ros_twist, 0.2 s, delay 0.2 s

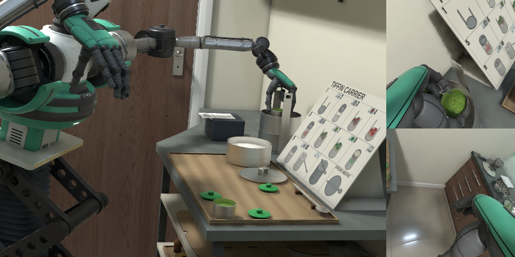R 327 -335 311, -1 0 -100, 98 -18 -1, 96, tips 15 -12 123, 21 106 124, 4 106 125, -13 107 122, -28 104 102. L 549 565 137, -4 -29 -96, -100 3 3, 31, tips 15 -15 124, 15 -76 125, 6 -45 63, -10 -43 56, -22 -42 51. Base. Camera 838 -1458 535, -26 94 -23, 95 29 8

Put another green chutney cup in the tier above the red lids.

right_twist: {linear: {x: 0.000, y: 0.000, z: 0.000}, angular: {x: 0.00, y: 0.00, z: 0.00}}
right_gripper: {position: 0.096}
right_thumb: {thumb_x: 0.000, thumb_y: 0.000, thumb_z: 0.000}
right_index: {index_x: 0.000, index_y: 0.000, index_z: 0.000}
right_middle: {middle_x: 0.000, middle_y: 0.000, middle_z: 0.000}
right_ring: {ring_x: 0.000, ring_y: 0.000, ring_z: 0.000}
right_little: {little_x: 0.000, little_y: 0.000, little_z: 0.000}
left_twist: {linear: {x: 0.000, y: 0.000, z: -0.051}, angular: {x: 0.00, y: 0.00, z: 0.00}}
left_gripper: {position: 0.016}
left_thumb: {thumb_x: 0.000, thumb_y: 0.000, thumb_z: 0.000}
left_index: {index_x: 0.000, index_y: 0.000, index_z: 0.000}
left_middle: {middle_x: 0.000, middle_y: 0.000, middle_z: 0.000}
left_ring: {ring_x: 0.000, ring_y: 0.000, ring_z: 0.000}
left_little: {little_x: 0.000, little_y: 0.000, little_z: 0.000}
cmd_vel: {linear: {x: 0.000, y: 0.000}, angular: {z: 0.00}}
